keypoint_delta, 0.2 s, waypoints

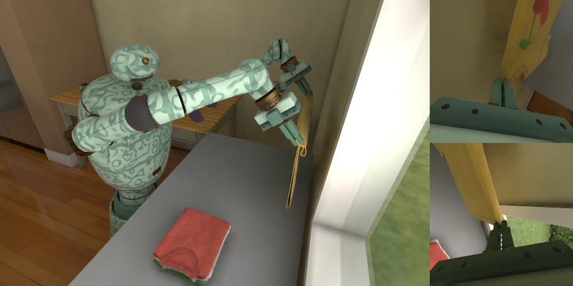R 225 341 562, 61 75 -26, 69 -66 -29, 4. L 375 342 923, 61 74 -27, -68 67 30, 4. Base. Camera 710, 0 53 85, 100 0 0

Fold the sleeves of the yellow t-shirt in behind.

R501500500505495497498501500 L501500500505495498499501501 B500500500
